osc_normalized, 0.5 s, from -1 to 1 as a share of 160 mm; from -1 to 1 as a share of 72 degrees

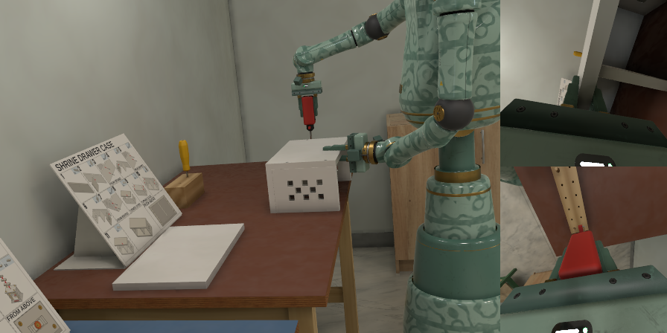R 439 -540 1000, 0 0 -100, 100 -7 0, 42. L 363 -52 939, 94 -34 0, 0 0 -100, 17. Base. Camera 298 1729 1297, 17 -96 -21, -98 -15 -11

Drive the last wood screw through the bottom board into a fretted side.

[-0.001, 0.002, 0.006, 0.000, 0.000, 0.000, 0.42, 0.003, 0.004, -0.005, 0.000, 0.000, 0.000, 1.00, 0.000, 0.000, 0.000]
